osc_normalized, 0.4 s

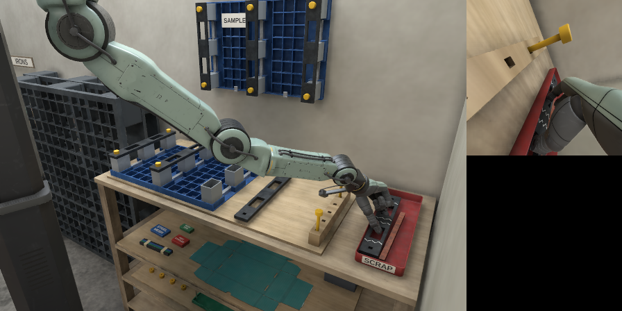R 802 -315 825, 20 -50 -84, 94 35 1, 56, tips 19 6 149, 21 107 150, 8 54 78, -13 51 69. Base. Camera -75 -790 1447, 51 76 -40, 83 -56 -3

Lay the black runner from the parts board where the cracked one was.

[-0.001, -0.001, 0.109, 0.000, 0.000, 0.000, -0.26, -0.001, -0.040, 0.001, -0.003, 0.049, 0.001, -0.006, -0.005, 0.041, 0.001, -0.009, 0.041, 0.000, 0.000, 0.000]
